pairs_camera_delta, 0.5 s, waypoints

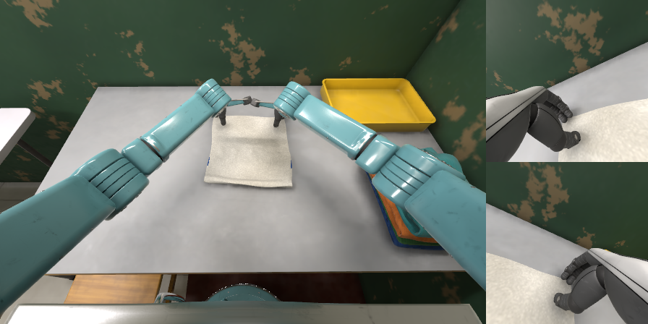R 119 -144 721, -13 45 89, 40 -79 46, 28, tips 15 26 124, 22 68 125, 4 69 125. L -75 -151 725, 12 45 89, 39 80 -46, 29, tips 15 -25 124, 21 -69 125, 4 -69 125. Base. Head 0 56. Camera 533, 0 -56 -83

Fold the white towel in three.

R: position x=+0 y=+3 z=+4 rotation rx=-0.3 ry=+0.3 rz=+0.0 grip=-1 thumb thumb_x=+1 thumb_y=+2 thumb_z=+1 index index_x=+0 index_y=-1 index_z=+0 middle middle_x=+0 middle_y=+0 middle_z=+0 | L: position x=+0 y=+2 z=+3 rotation rx=-0.1 ry=-0.3 rz=+0.1 grip=-15 thumb thumb_x=+1 thumb_y=-10 thumb_z=-2 index index_x=+0 index_y=+6 index_z=-1 middle middle_x=+0 middle_y=+4 middle_z=-1 | base forward=+0 left=+0 turn_left=+0.0 | head pan=+0.0 tilt=-0.1
